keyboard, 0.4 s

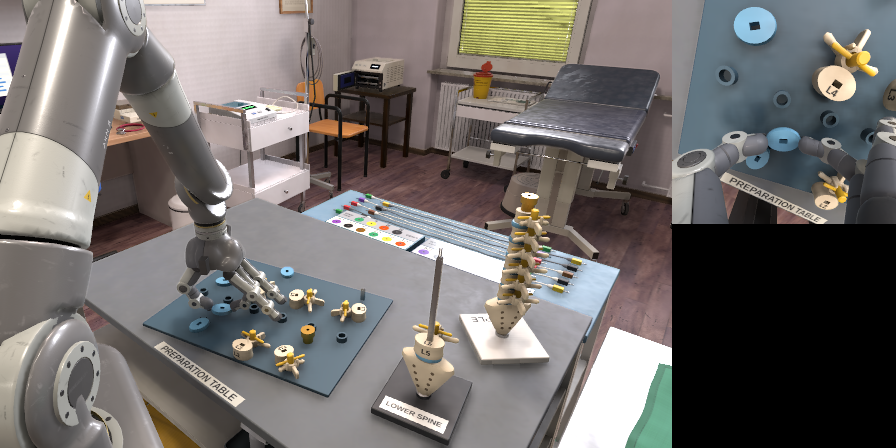R -232 596 827, 3 100 0, 99 -3 -10, 36, tips 0 -32 158, 30 120 161, 0 28 160, -30 122 159. Base. Camera 1405, 0 43 90, 100 -1 0

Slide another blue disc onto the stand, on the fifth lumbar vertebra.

> d23 r94 s13 e2 x15 thumb 0 3 -2 index 0 -11 8 middle 0 -3 -1 ring 0 -9 6
